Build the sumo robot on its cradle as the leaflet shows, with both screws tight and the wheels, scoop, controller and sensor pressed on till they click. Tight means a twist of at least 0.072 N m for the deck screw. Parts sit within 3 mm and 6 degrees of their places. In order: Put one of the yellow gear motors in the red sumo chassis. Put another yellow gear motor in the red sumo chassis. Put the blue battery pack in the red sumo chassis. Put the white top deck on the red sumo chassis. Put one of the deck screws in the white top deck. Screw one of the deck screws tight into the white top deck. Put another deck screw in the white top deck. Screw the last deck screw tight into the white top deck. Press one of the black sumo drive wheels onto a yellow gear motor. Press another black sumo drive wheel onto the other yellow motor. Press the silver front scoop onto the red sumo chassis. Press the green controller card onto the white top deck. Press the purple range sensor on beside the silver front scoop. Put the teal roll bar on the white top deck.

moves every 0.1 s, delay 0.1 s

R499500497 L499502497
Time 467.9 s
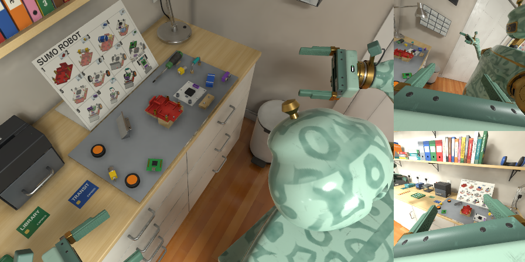C554 R570631397401507515512471595110e665670345 L470643298572507569568476431110e462694218

R500495497e494505508 L498500498e488490504
R500489497e487510513 L499493497e486476492
R500484497501500500500e483508515 L500488496e486466487
R499485497e484504514 L499488496e486466490
R498492498e487504511 L498494497e486474495
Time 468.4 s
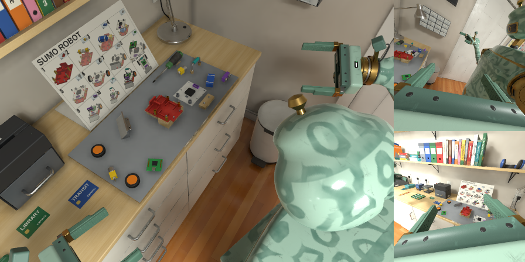C554 R570626396401506515513470595110e661673348 L471638298572507569568476431110e461686211

Re491505508 Le486485501
L498503498
R499499498
hold
hold
R499499498499500500500
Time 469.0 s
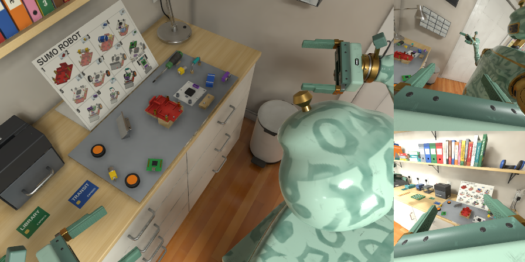C554 R570625396401506515513471595110e657675350 L470637298572507569568476431110e460680207

R498501498497500500500
R496503499495499500500e496502505
R494505501492499501500e493505507
R492507502488498501500e491507509
R490510502485498501500e489507510
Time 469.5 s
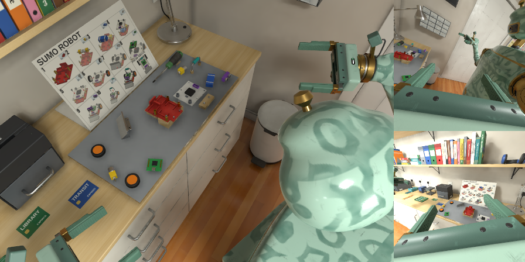C554 R568627398401507513511481598110e656676351 L470637298572507569568476431110e460680207

R487512502482497501500e488507511
R483515502479496500500e485508513
R479517502476496499500e482508516
R475519501473495498500e480509517
R471521498471494497500e477508519
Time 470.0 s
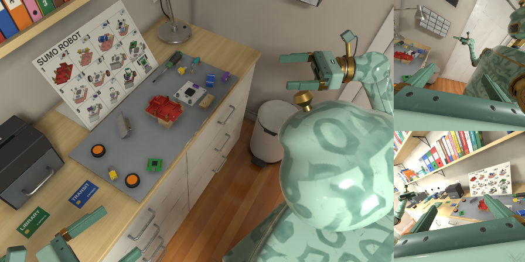C554 R559635400400510502504521598110e648680357 L470637298572507569568476431110e460680207

R467522495470493495500e475507520
R463523492469492492500e473505522
R460523489468492489500e470503524
R457524485468492486500e469500524
R456525481468492482500e468497525
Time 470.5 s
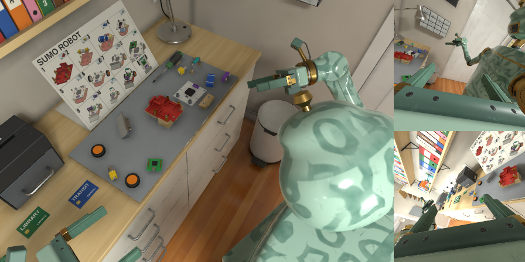C554 R540648397404518480499572570110e634685367 L470637298572507569568476431110e460680207

R455526476470493478500e467494525
R456526473472494475500e467491525
R459527471474495471500e467486525
R463529471478497468500e469483524
R468530472482500466500e470480523
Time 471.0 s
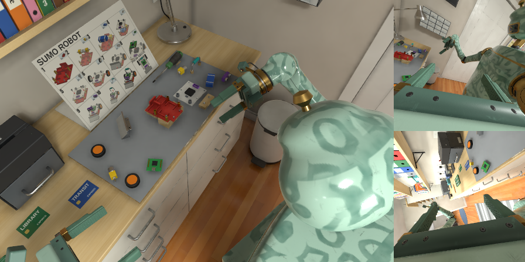C554 R516662384421541453533591525110e613682380 L470637298572507569568476431110e460680207

R474531474486504464500e472477522
R480532478490507462500e474473521
R486532483495510462500e476471519
R491531490500513462500e478469517
R497530497504516463500e481467515
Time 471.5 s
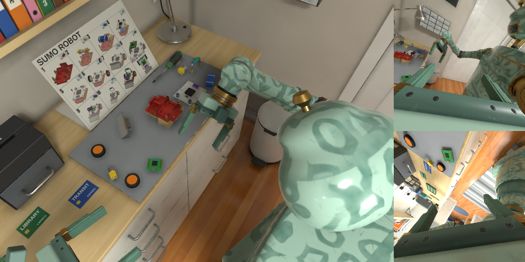C554 R505680373456574449586552500110e594671391 L470637298572507569568476431110e460680207

R502528505507519466500e486467514
R506525512511521469500e488468512 L499502497
R509520518514523471500e491468510
R511515522515524474500e493468508
R513511526517523478500e496471507
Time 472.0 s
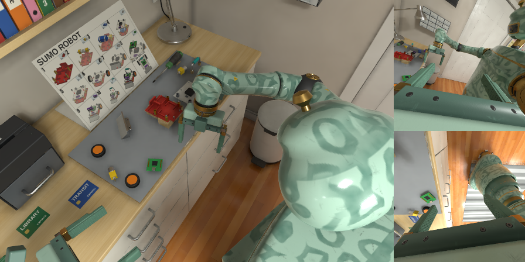C554 R507693380493597475594498466110e581653396 L470637298572507569568476431110e460680207

R515507529518522482500e498473506
R515503529518521485500e500475505
R514500527517520487500e500479503
R513497525516518489500e503481503
R511496523515515492500e504483503
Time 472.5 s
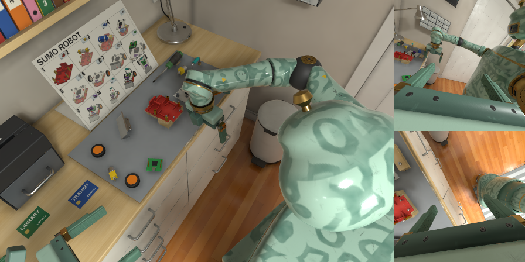C554 R516695396518598504569490428110e575639398 L470637298572507569568476431110e460680207

R509495519512512494500e505488502
R508495514510510496500e506492502
R506497509507507497500e507495502
R503499504504503498500
hold
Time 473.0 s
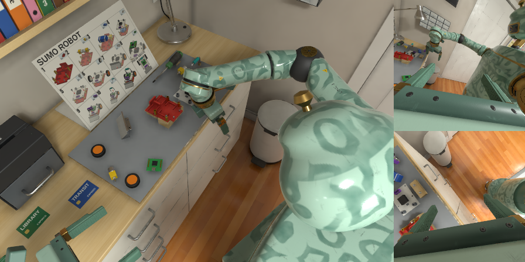C554 R520693405529594517553499415110e574631398 L470637298572507569568476431110e460680207

hold
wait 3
R499500497500501500500
hold
R499501497500500500500
hold
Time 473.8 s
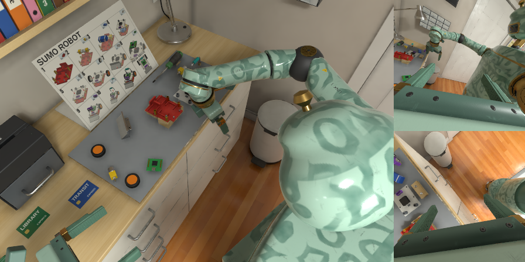C554 R520692405529594518552500415110e573630398 L470637298572507569568476431110e460680207

R500500498
R500500498
B501499501
B503496502
B506494504
B509491506
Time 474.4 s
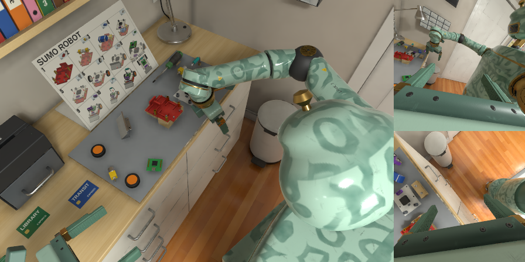C554 R520692406529594518553500415110e573630399 L470637298572507569569476431110e461680208

B511488507
B513486509
B515483510
B517481511
B519479513
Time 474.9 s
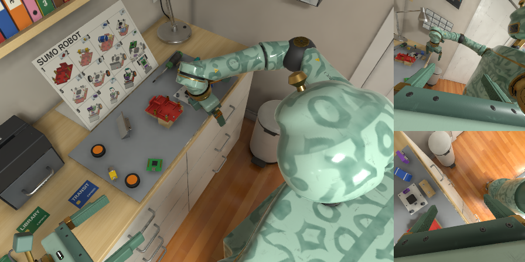C554 R517692414529594519556500417110e570630408 L471637305570507571571476433110e464680214

B522477515
B523476516
B524474516
B525473516
B527472517
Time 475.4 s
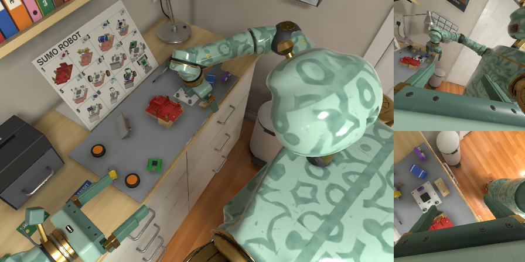C554 R511692428527594521560500420110e565630426 L471637317566507575574476438110e469680226

B527471518
B528470519
B527471519
B525471521
L498500516 B524470524
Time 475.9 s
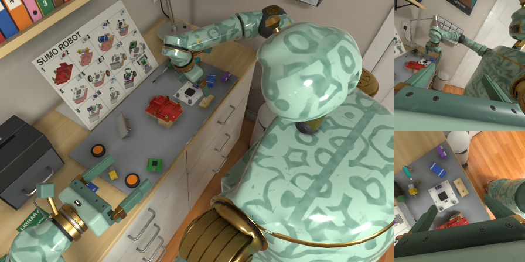C554 R503691443526594523565501424110e557631448 L470637329561506579578477441110e471680243

B528470518
B527472515
B526473515
B525475515
B524476514
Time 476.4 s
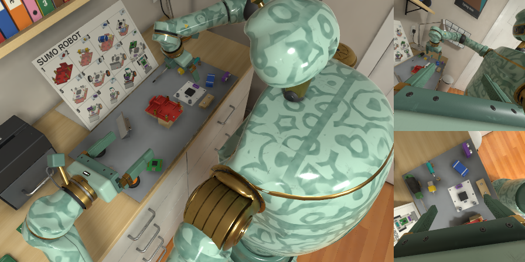C554 R493693462524594524570500429110e549631468 L468637346555507583582476448110e475679258

B522478513
B519480512
B517482511
L501499499 B515484510
B512486508
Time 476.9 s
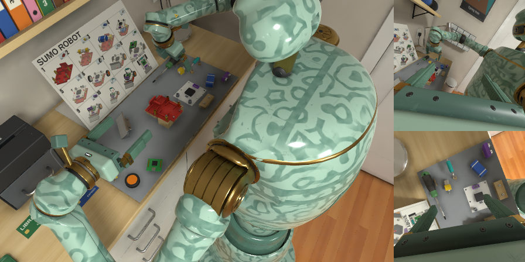C554 R485693474523594525574500433110e540631483 L466637358551507586584476452110e478679269

B510489507
B508492505
B505494503
B503497502
hold
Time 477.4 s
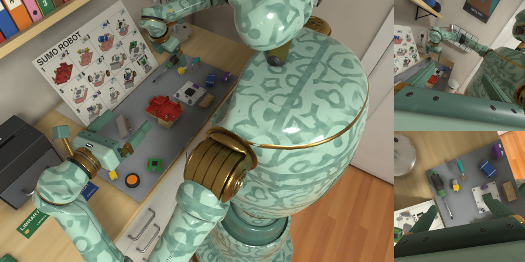C554 R481693480523594526575500434110e536631490 L465637363549507587586476454110e479679275

hold
hold
hold
hold
hold
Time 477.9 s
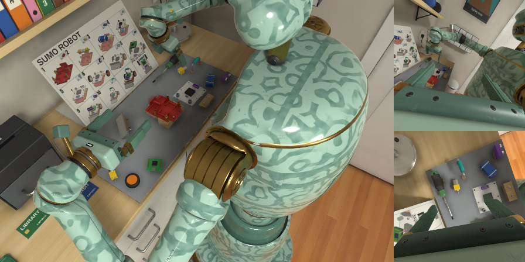C554 R481693480523594526576500435110e536631491 L465637363548507587586476454110e479679275

L500501502499500500500
L500502506498501500500
L500504510497501500500e492498504
L499506514495501499500e489498506
L499507517494501499500e486495507
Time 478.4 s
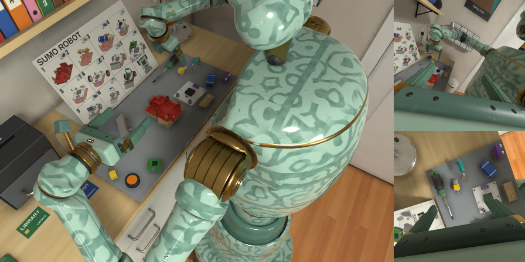C554 R481693480523594526576500435110e536631491 L465639366549510586585474454110e476678276

L498510520492500500500e484493507
L498512522491500501500e482491508
L498515524489500501500
L498518525488499501500
L497521525487498502500
